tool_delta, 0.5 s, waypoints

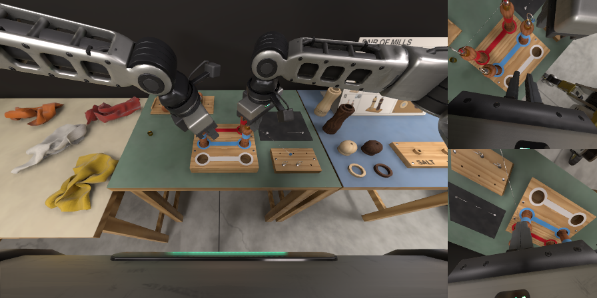R 94 333 319, 6 99 12, -75 12 -65, 0. L -32 305 271, 35 92 20, 49 0 -87, 14. Base. Head 0 55. Camera 488, 0 82 57, 100 0 0

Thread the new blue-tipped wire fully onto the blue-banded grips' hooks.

R493515500511504589500 L499500500500501500500 B500500500
